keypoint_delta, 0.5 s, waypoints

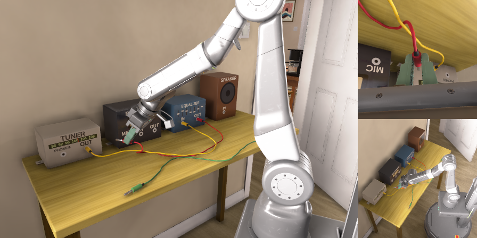R -169 363 830, -52 84 15, -29 0 -96, 12. Camera 446, 0 33 94, 100 -1 0

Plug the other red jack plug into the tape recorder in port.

R529505527532500534524500565
